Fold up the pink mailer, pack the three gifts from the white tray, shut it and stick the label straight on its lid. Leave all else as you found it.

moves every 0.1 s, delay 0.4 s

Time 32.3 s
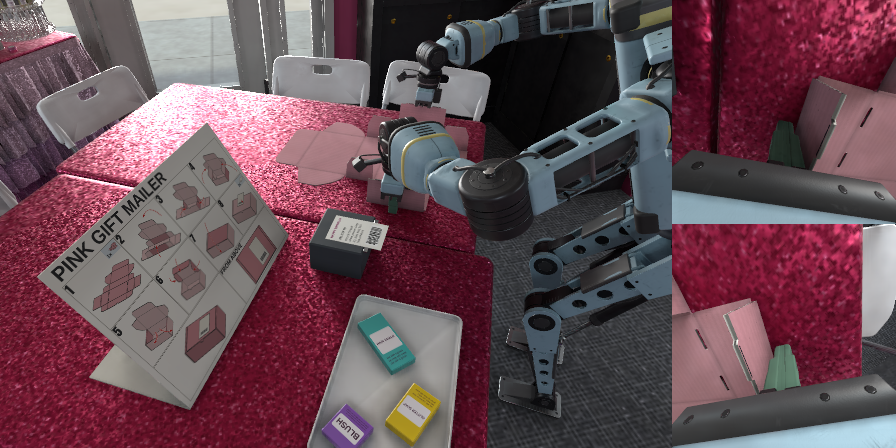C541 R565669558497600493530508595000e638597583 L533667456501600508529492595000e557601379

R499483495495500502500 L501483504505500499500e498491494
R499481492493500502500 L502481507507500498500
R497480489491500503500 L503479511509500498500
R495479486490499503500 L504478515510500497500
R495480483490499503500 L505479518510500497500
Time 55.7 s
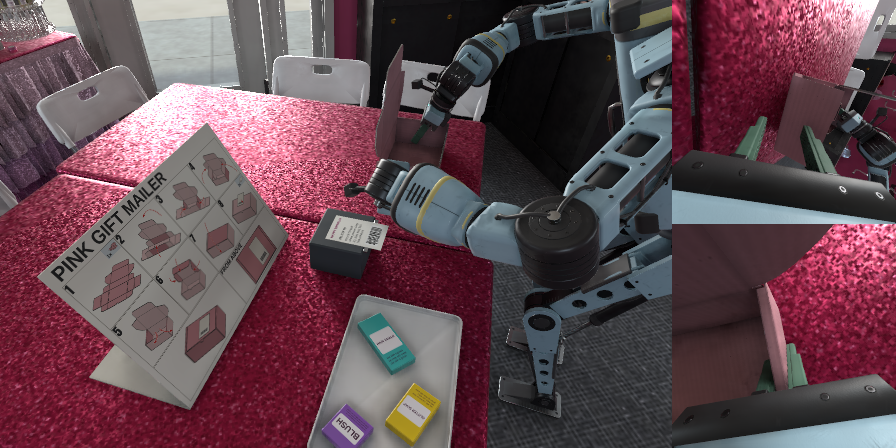C541 R556666533461591513530499596009e632599577 L535651453523564573519423561048e570600353

L500500500
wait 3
L506510515
L512519529
L512519529
L506512520
L504503514e495500507
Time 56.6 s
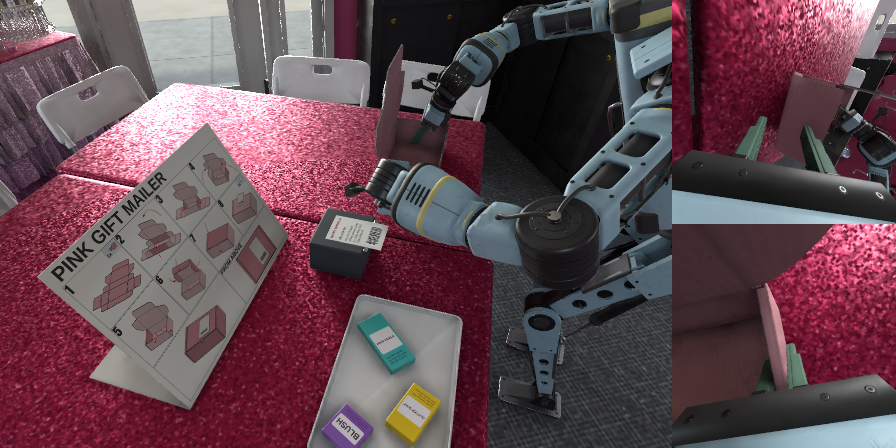C541 R556666533461591514530499596009e632599577 L535651453523564573520423561048e570601354

L503493512
L502484514499498502500
L503482518497496505500
L503486519494495507500
L502491519492494509500
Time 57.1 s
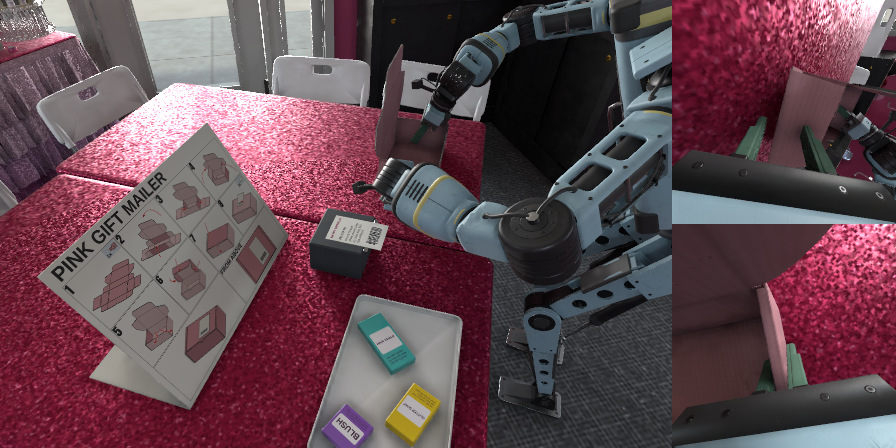C541 R556666533461591514530499596009e632599577 L540655465523564573519423561048e568604360

L502495519489494510500
L502497520487494511500
L502499519487495511500
L502500519487495512500
L501502517486495512500
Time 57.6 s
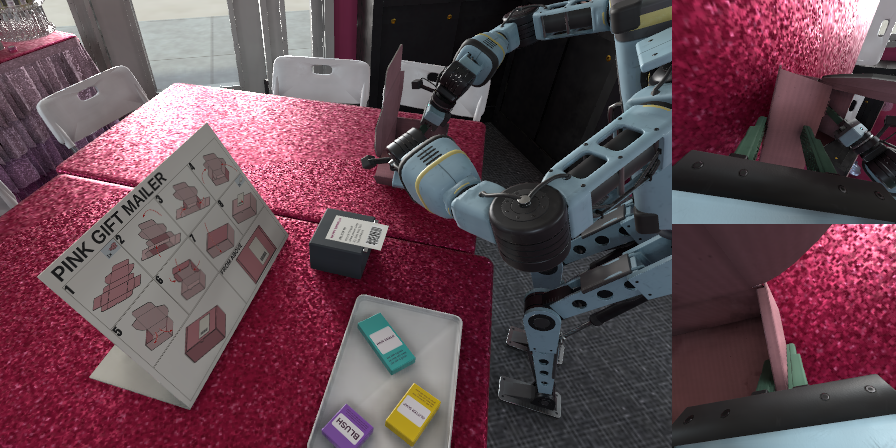C541 R556666533461591514530499596009e632599577 L542649475506575566523435572048e563600365

L501504515486496512500
L499507510486497512500
L499512505485498512497
L498517502485498511497
L498520501485499510492e497502529
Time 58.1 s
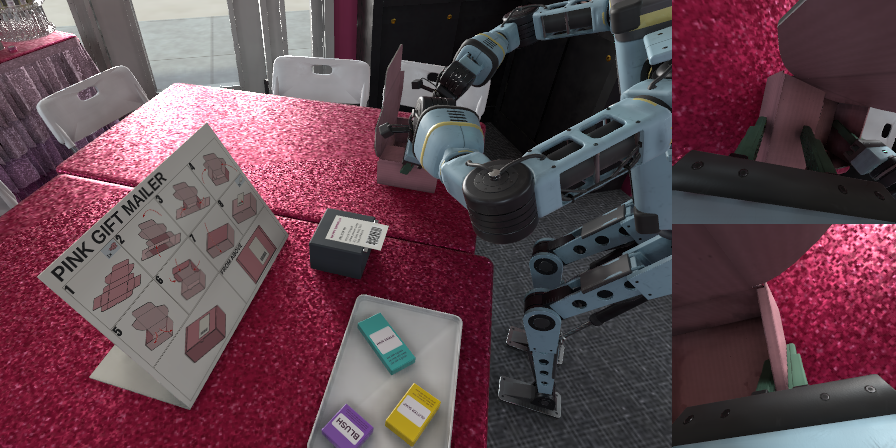C541 R556666533461591514530499595009e632599577 L543648483482587545528460587048e556600380

L498522499484500508500
L500521499485501505490
L499521495491500502486
L500518495497501500490
L500516494499501499474
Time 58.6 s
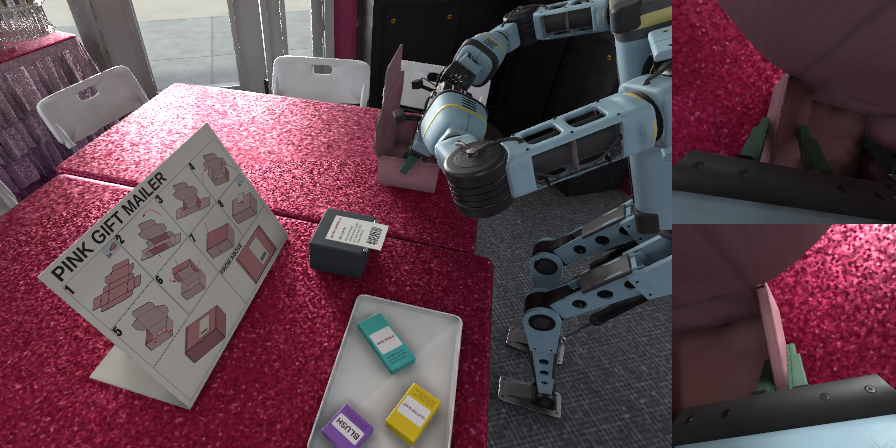C541 R556666534461591514530498595009e632599577 L542655484461590520530491595038e554601396

L500513493
L501510497
hold
L501509499
hold
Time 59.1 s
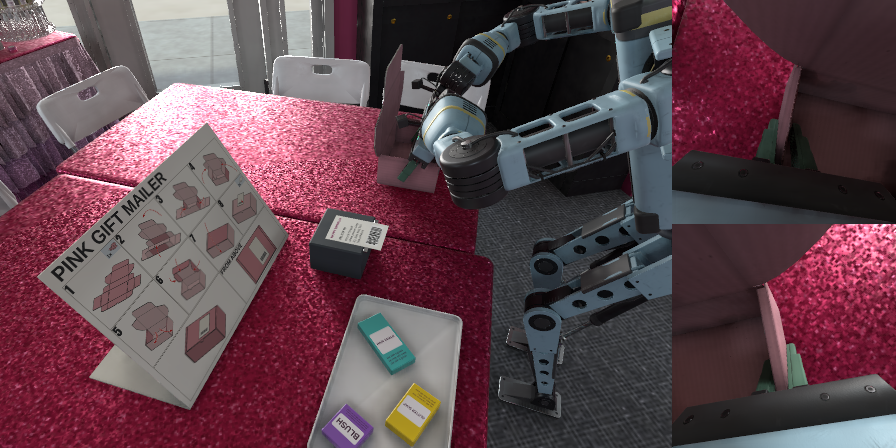C541 R556666534461591514530498595009e632599577 L540660481458590514531500595009e554602396

hold
L501514498498499498507
L501520496498499499500
L500524495496499499507
L500525494495499500500
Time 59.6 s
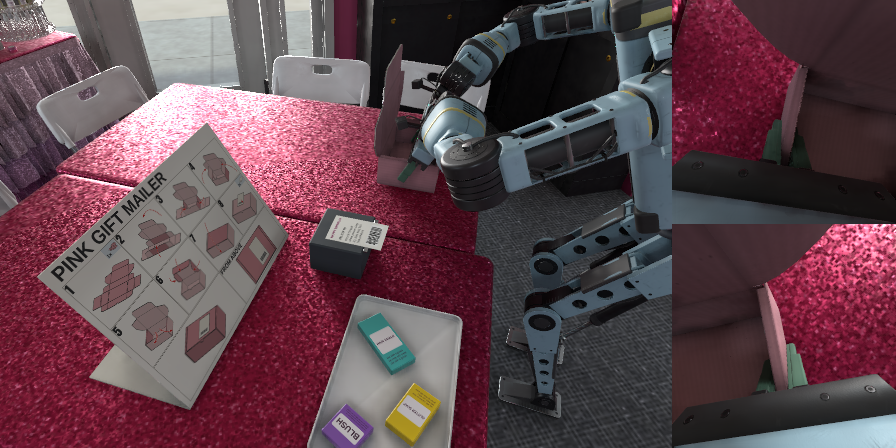C541 R556666534461591514530498595009e632599577 L540660481458590514531500595008e554602396

L499524493494499500500
L499526493e502507506
L498525493495499501507
hold
hold
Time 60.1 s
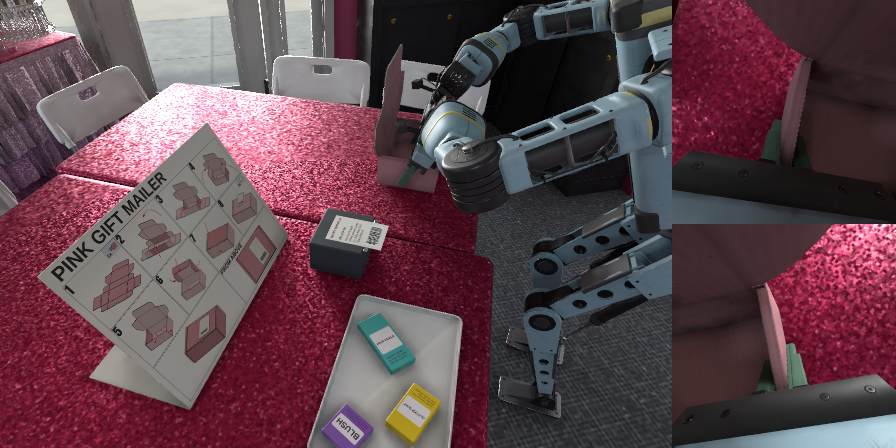C541 R556666534461591514530498595009e632599577 L541663481459590513531501595010e555604397

hold
hold
hold
R501504503501501501510 L498510496499498501510
R501498502499501502516 L499499498501498500516
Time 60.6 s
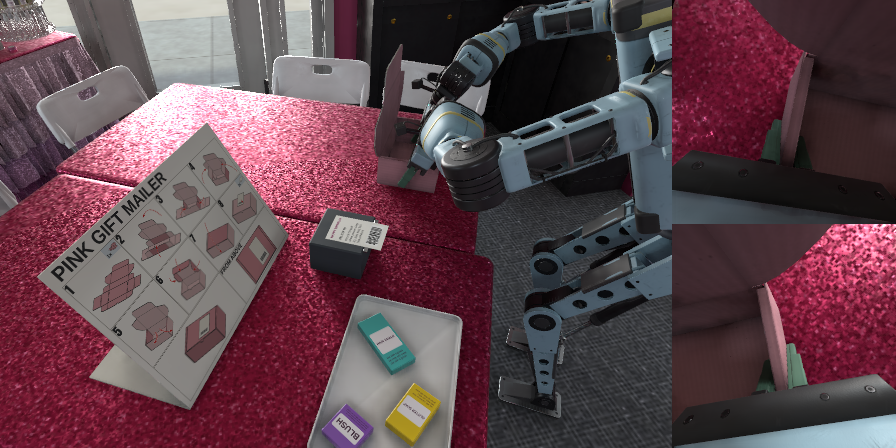C541 R556666534461591514530498595009e632599577 L541664481460591512532501595010e555603397

R502494500 L500494499501499502500
R505489499500500501500 L503488499501500502500
R510476497500500497500e500485506 L508473499499500498500e495487500
R514463496499500494500e498477508 L511458499498500494503e492478502
R515456497498500493500e498474508 L508452499495504488500
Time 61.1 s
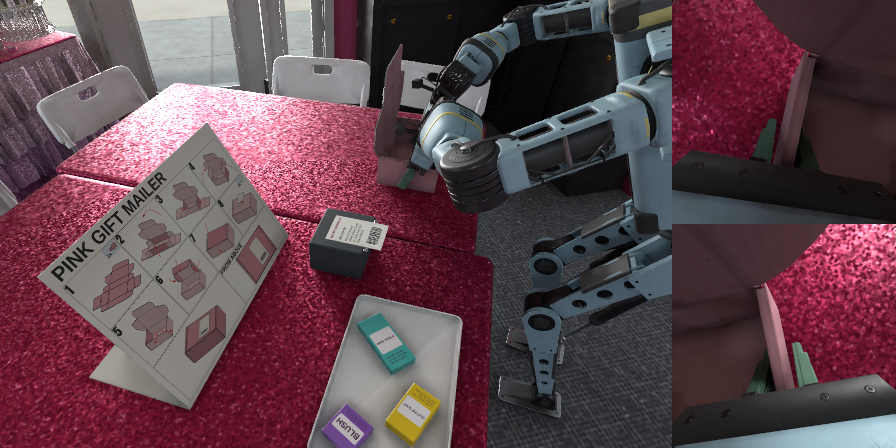C541 R556665534460591513531500595025e633599578 L541663480460591513530500595025e554603396

R515457499497499492500 L505455495493509481503
R511467502497493494500 L506467483492511478500
R507478506497487496496 L509482468492511479503
R505485510497484498500 L504494454494509484500
R504486512497483498500 L495498445496507491503
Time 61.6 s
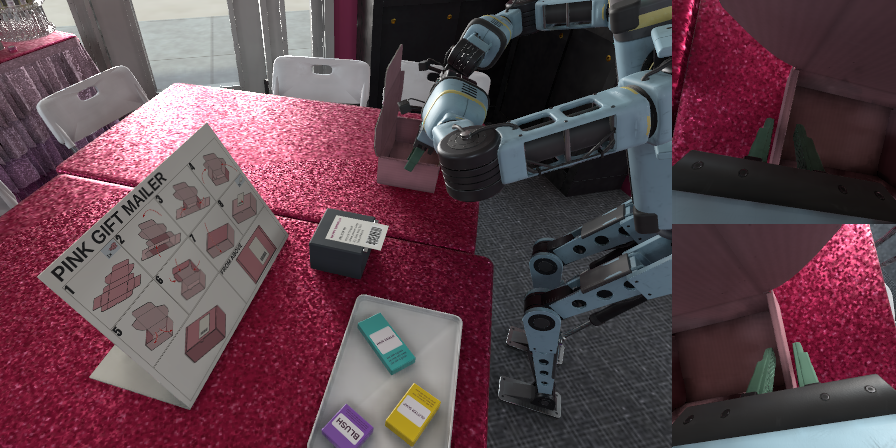C541 R562648532467594511530500595025e633588582 L545645479471595510534501594032e551592396

R504487513496483498500 L488501440498505496500e512491446
R504486513496484499496 L484501439499503498504e516489445
R504487513497484499500 L482501439500503499500e521489446
R504487513497483498497 L481500439500503500503
R504487513497483498500 L481500439500503500500
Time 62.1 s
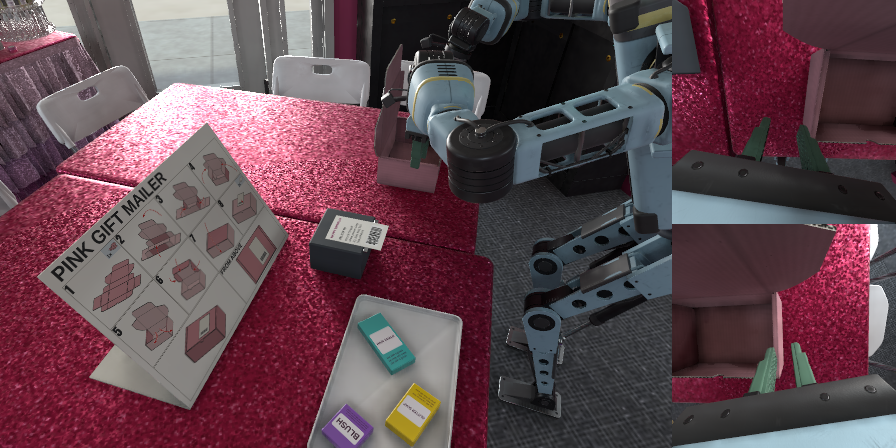C541 R566637536471596498505504600021e641583589 L545638458499600500550500587038e553587377

R504488514497484499500 L481500439499503500503
R503487513496484499500 L481500439499503501500
R504487513496483498496 L481500439500503501504
R503486513497483499500 L481500438500503500500
R503486513497484499500 L481500438499503500503
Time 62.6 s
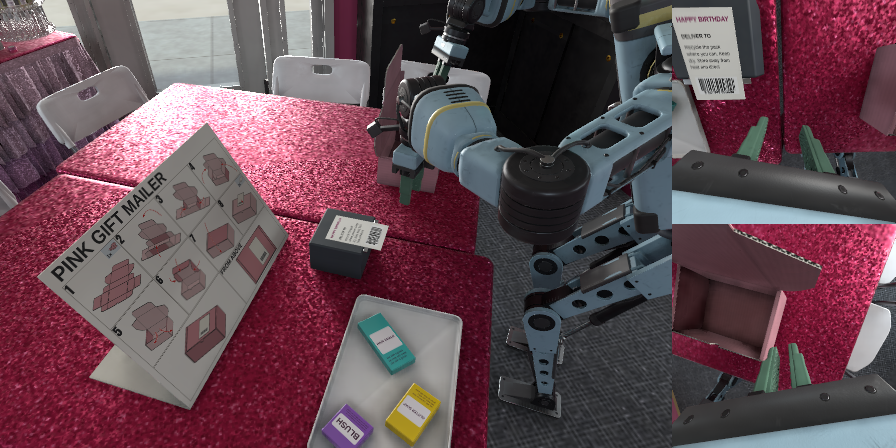C541 R568629543476596483475511596014e647579593 L535638425500600501555499584048e566582351

R502487512497484499500 L481500439499503500500
R500487510497483499500e496493499 L481500439500503500503
R498488508498484502500 L482500439500503501500
R496488506498485506497 L482500439499502501504
R495490504498485507500 L482500440499502500500
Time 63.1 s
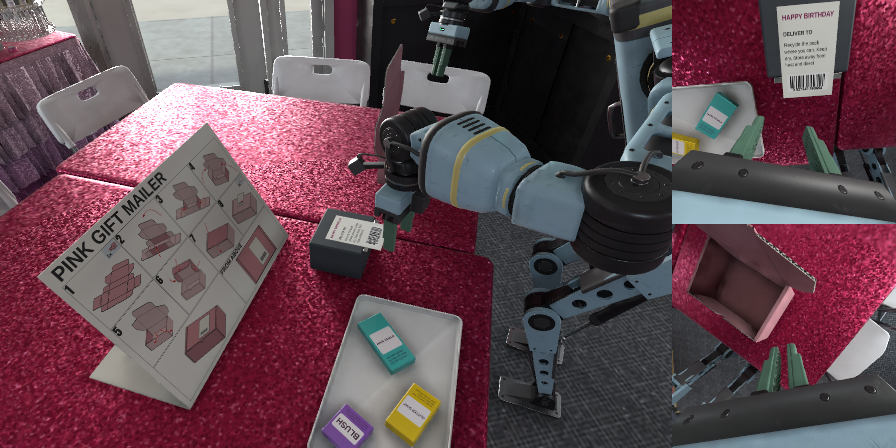C541 R570621551485594470445518582010e649577594 L523638390500600500560500580055e580576336

R494489504498485508497 L482499439500503500503
R493490503498485508500 L482500439500503501500
R493489502498486508495 L482501439499503501503
R492489502498486507500 L482503440499503500500
R492488502498485508500 L483507442499504500504e482507512
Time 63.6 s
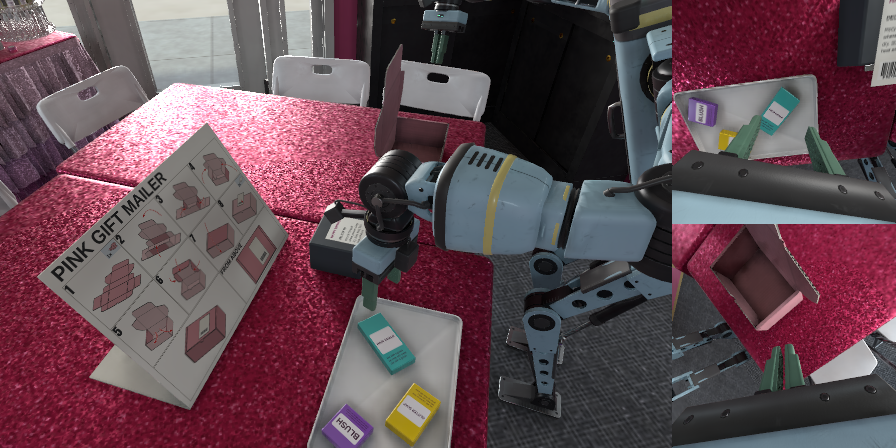C541 R568615554487592463424515564003e649576594 L514638361500600501563499578065e586573332

R492489502497485508500 L486525452499505500500e481510516
R493490503498487507500 L489538465499506501500
R495494502499492504500 L494529481
L498511494
hold
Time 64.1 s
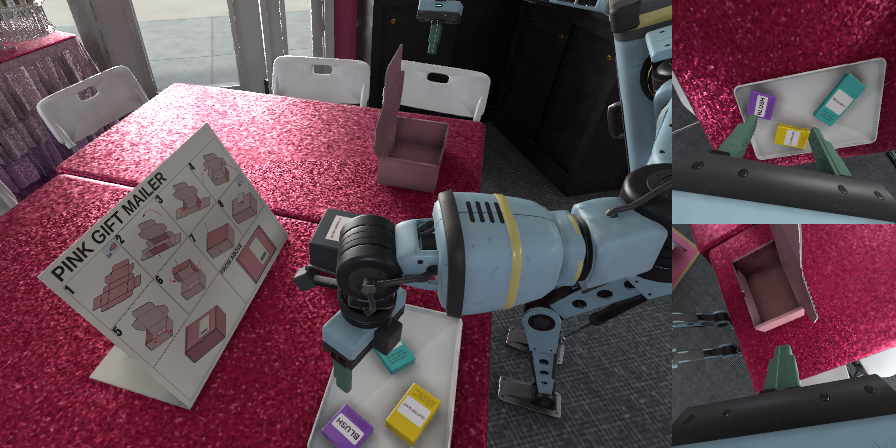C541 R564609555484588455408504540000e646576593 L504640329500600501568499573072e579576337

R501501500500500500500 L500501501499500500500
hold
L499503501500500500492
L498513502500499500500
L496523503500497500500
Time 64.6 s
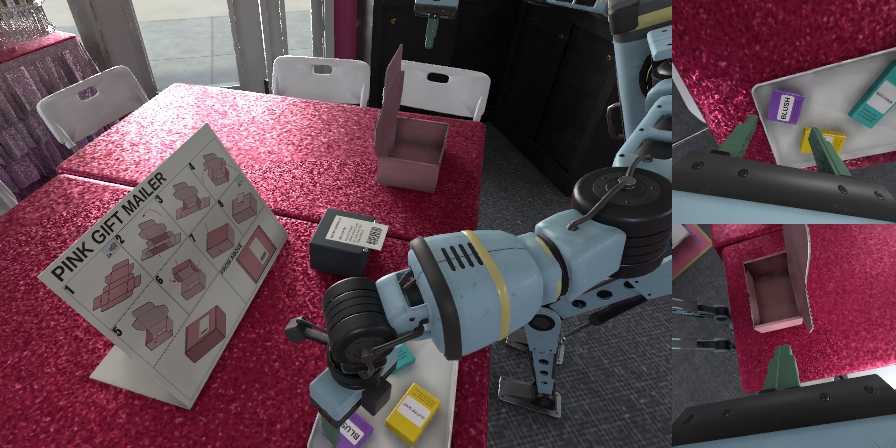C541 R562607556484587452405500531000e645576592 L502650322500600501571500570072e576579340

L497528502
L499527500
L500520499499500500500
L500512500
L500506500
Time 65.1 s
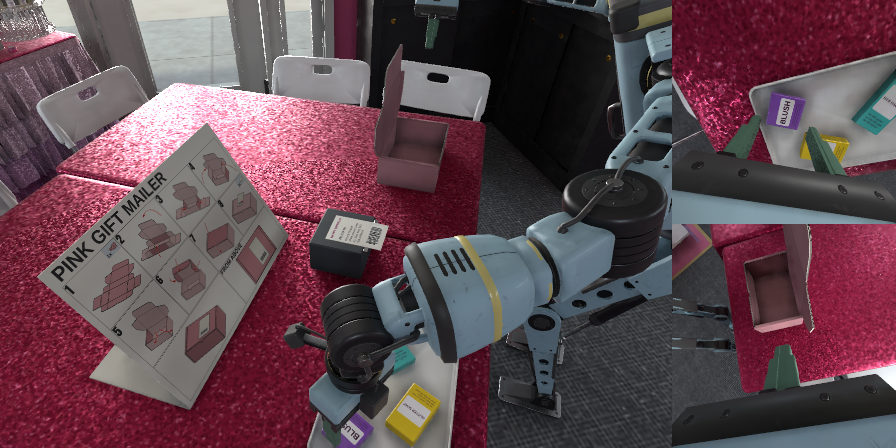C541 R562607556484587452405500531000e645576592 L501658323500600501569500572064e573584344

hold
hold
L500500500500500500483
hold
hold
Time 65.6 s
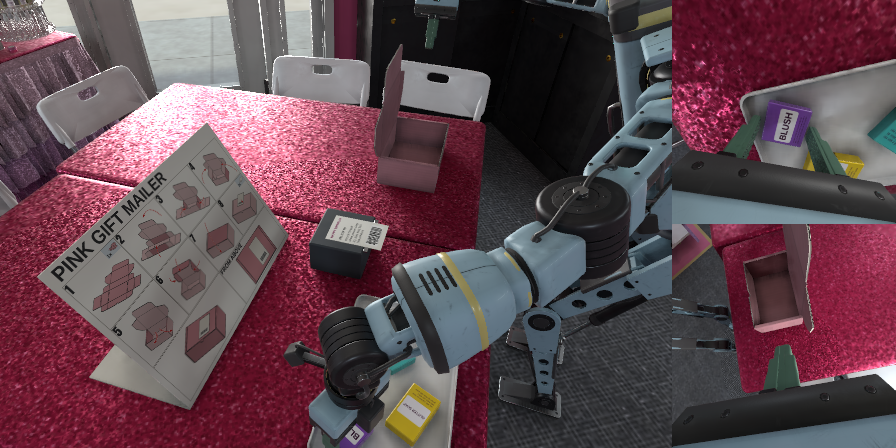C541 R562607556484587452405500531000e645576592 L501665323500600500569500572064e571587347

hold
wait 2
L499473501
L499447502501499500500
L502437506501498500500
L505445514501497500500
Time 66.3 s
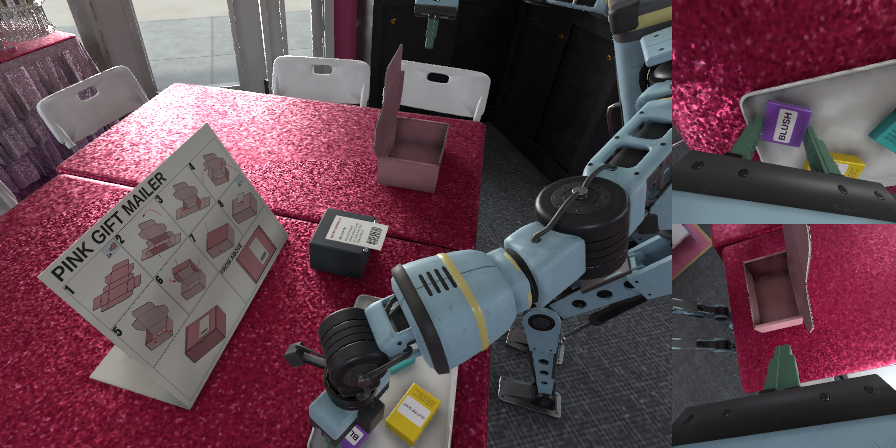C541 R562607556484587452405500531000e645576592 L501665323500600500569500572055e571587347

L509465530500497500500
L513485545500497499500
L516496555501497499500
L517499560501497500500
L519501562501497500500
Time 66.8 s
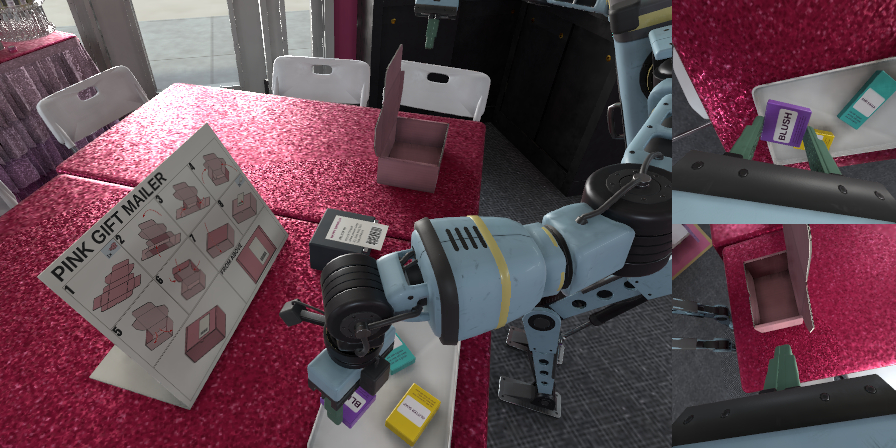C541 R562607556485587452405500531000e645576592 L503638329499600500566501575055e580575336

L519502563501497499500
L519502563501497499500
L519502563501497499500
L520501563501497499500
L520501563501497499500
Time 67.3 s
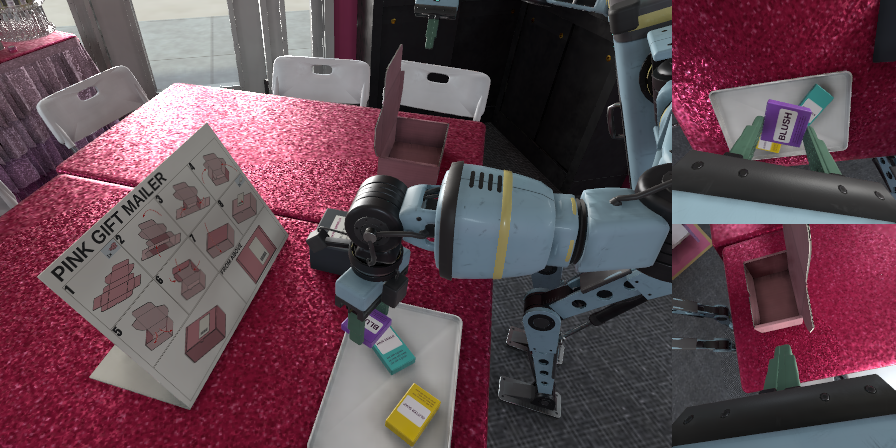C541 R562607556485587452405500531000e645576592 L512637357499600500563501578055e585573332

L519501562e480506516
L519501562500498500500e477508520
L519500562500497500500
L520502562501496499500
L519500562501497499500
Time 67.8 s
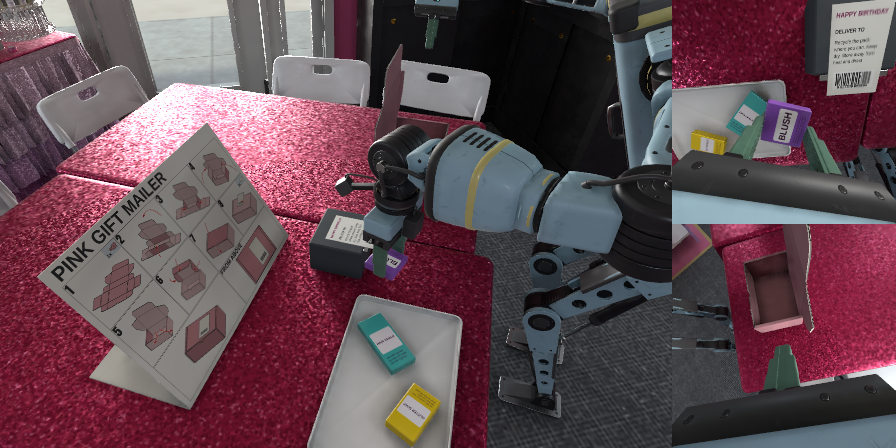C541 R562607556485587452405500531000e645576592 L524638393500600500558500581055e578577338

L520500562500497499500
L520500562500497500500e472509543
L519501562501497500500e474506545
L520500562501497500500e476506550
L521501562500497499500
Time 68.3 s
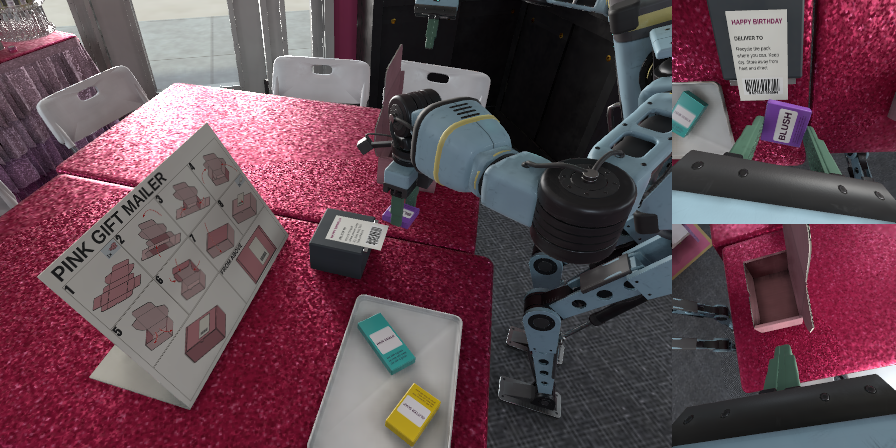C541 R562607556485587452405500531000e645576592 L535637426500600500553500585055e564584354

L519500562500497500500
L519501561500497500500
L519500561501495500500
L518501562501493500500
L517501562500492500500e500502562
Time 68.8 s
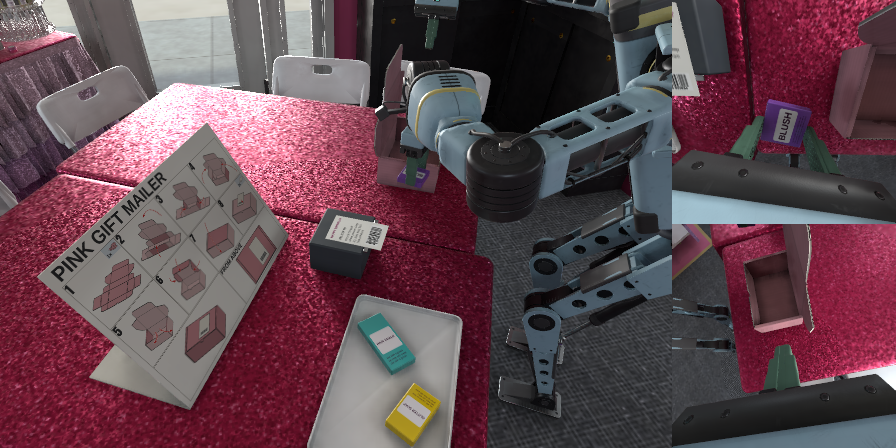C541 R562607556485587452405500531000e645576592 L545638456500600500549500587055e552589381

L516502562500491500500e505499562
L514510555501492500500e509503554
L512522544501494500500
L508521527500496500500
L503509511
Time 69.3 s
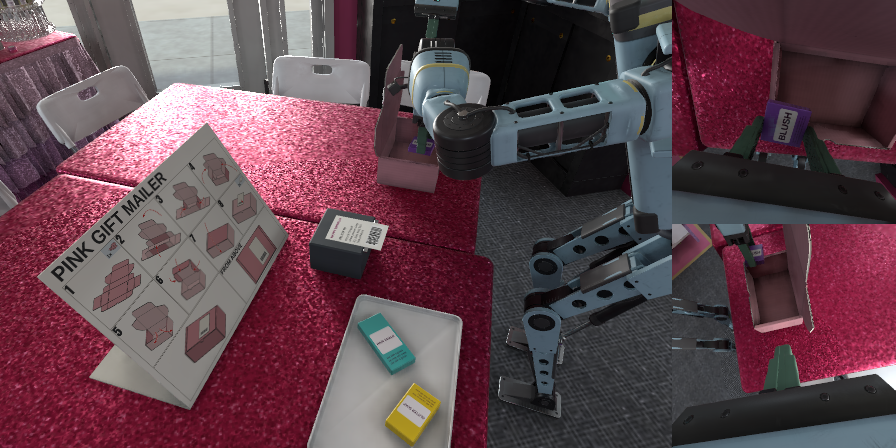C541 R562607556485587452405500531000e645576592 L554638488500600499538501592055e551591414

hold
hold
hold
hold
hold
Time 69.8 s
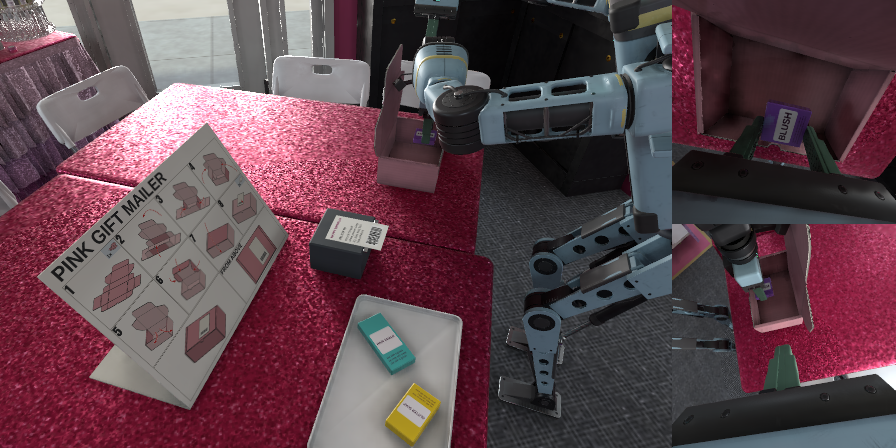C541 R562607556485587452405500531000e645576592 L559644505500600500530500595055e555594427

hold
L500500499
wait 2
L498518499
L496536498
L497544498
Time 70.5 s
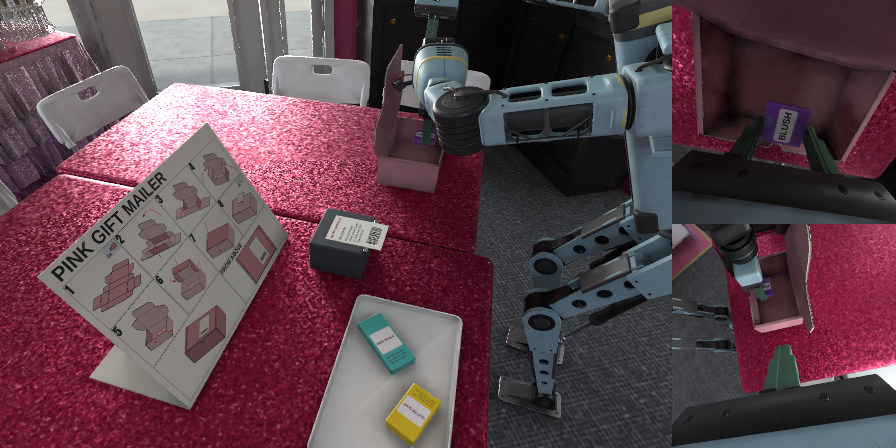C541 R562607556485587452405500531000e645576592 L559645504500600500530500595055e555594427

L498538500
L500529500500501501500
L500518499500500501510
L500509499500500501507
hold
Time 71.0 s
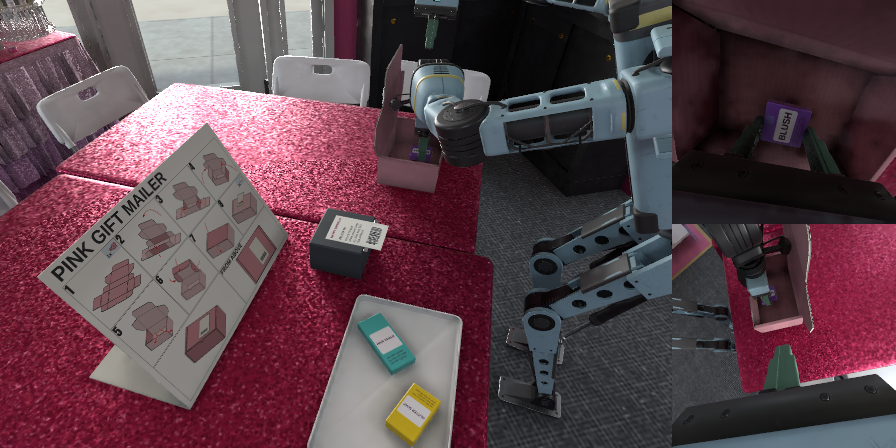C541 R562607556485587452405500531000e645576592 L557662504501600500531500595055e558602426

hold
hold
hold
L500482500e494489499
L500463501e491481498
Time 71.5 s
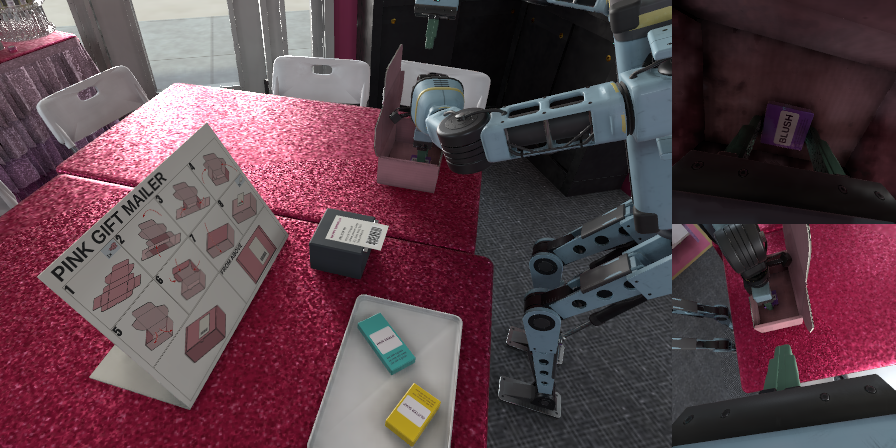C541 R562607556484587452405500531000e645576592 L557666504499600500531500595062e559604427

L499447502501497499500e490476499
L499443498500494499500e490475497
L494453481500493500500e488480482
L489470462500493500503e488488464
L485486447500493499500e490496449
L484496441499493499500e493499443
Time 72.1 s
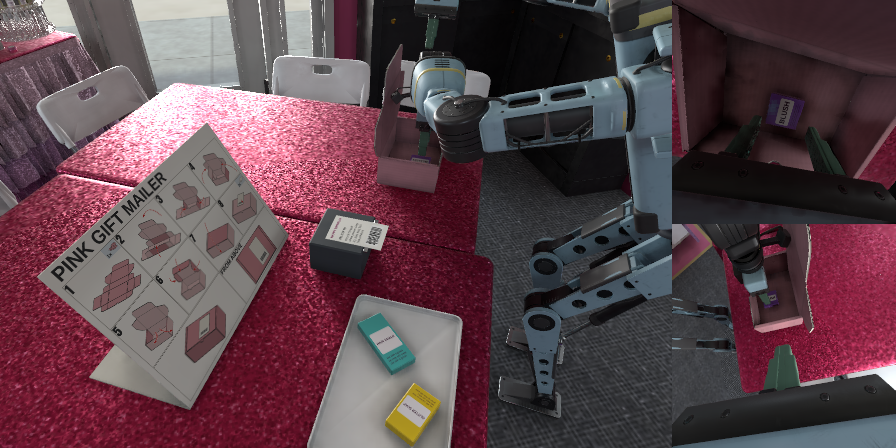C541 R562607556484587452405500531000e645576592 L557643503499600500526500597062e555595425

L484501438499493500500e498500440
L484501438499493500500e503498439
L486500438499491500500e507496440
L488500437499490500500e512495440
L489500437500489500500e516492442
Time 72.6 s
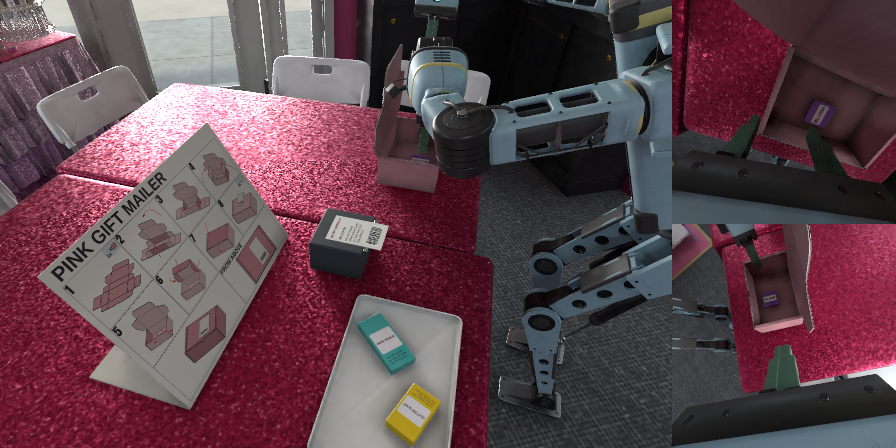C541 R562607556485587452405500531000e645576592 L550638477499600500514500599065e550592399

L489500437500489500503
L490500437499489500500
L490499437499489500500
L489499437500489500500
L490500437500489500500
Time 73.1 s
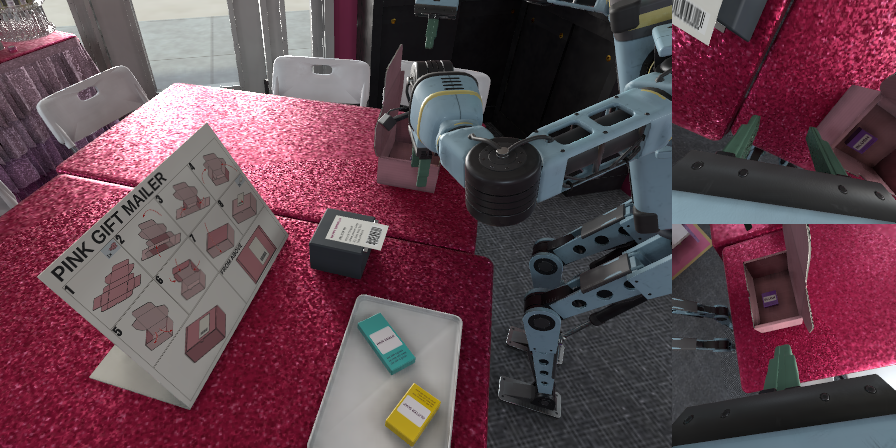C541 R562607556485587452405500531000e645576592 L542638440499600500494500600068e558588367

L490499437499489500500
L489499436499489500500
L489499437500489500500
L490500437500489500500
L490499436499489500500
